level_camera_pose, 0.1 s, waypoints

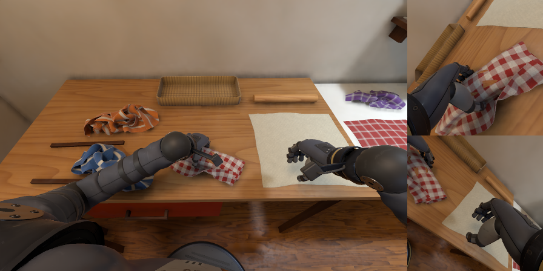R 261 446 232, 0 100 0, -11 0 99, 41, tips 15 19 124, 21 74 125, 4 75 125, -12 75 121, -28 77 109. L -11 549 332, 0 100 0, -40 0 -92, 65, tips 16 -8 124, 21 -89 125, 4 -87 125, -13 -87 122, -27 -86 109. Base. Head 15 52. Camera 1409, 0 79 62, 100 0 0
R565611308500600500489500599041t500500500i500500500m500500500r500500500l500500500 L497637333500600500460500408065t500500500i500500500m500500500r500500500l500500500 B500500500 E500500

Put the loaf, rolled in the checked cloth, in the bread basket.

Rt500499500i500501500m500501500 L497637333500600500460500408050t500485499i500507500m500505500r500505500l500501500 E497504
